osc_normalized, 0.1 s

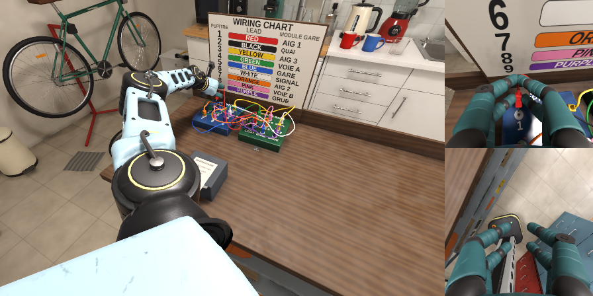R 396 -284 195, 0 0 -100, -23 -97 0, 25, tips 19 -20 131, 19 20 131, -19 20 131, -19 -20 131. L 406 848 92, 67 45 -60, 55 -83 0, 0, tips 18 2 131, 19 -7 132, -19 -11 131, -19 10 131. Base. Head 66 44. Camera 86 77 534, 29 66 -69, 92 -40 0

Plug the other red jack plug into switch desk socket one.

[0.000, 0.000, 0.000, 0.000, 0.000, 0.000, 0.56, 0.000, 0.000, 0.000, 0.000, 0.000, 0.000, 0.000, 0.000, 0.000, 0.000, 0.000, 0.000, 0.000, 0.000, 0.000, 0.000, 0.000, 0.000, 1.00, 0.000, 0.000, 0.000, 0.000, 0.000, 0.000, 0.000, 0.000, 0.000, 0.000, 0.000, 0.000, 0.000, 0.000, 0.000, 0.000, 0.000]
